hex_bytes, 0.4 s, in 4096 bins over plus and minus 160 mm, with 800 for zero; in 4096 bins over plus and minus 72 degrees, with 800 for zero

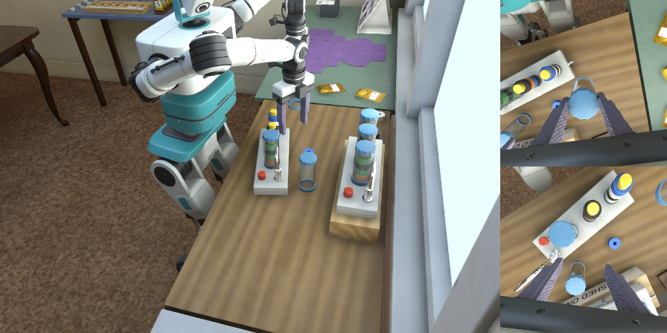R 88 732 1031, -1 100 1, 80 0 59, 80. L 116 693 1277, 0 100 0, 41 0 91, 54. Base. Camera 946, -5 66 75, 100 7 0

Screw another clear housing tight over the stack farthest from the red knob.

52A7AB97B8027FE6635F19BC50B5E680C80665BA71800800800
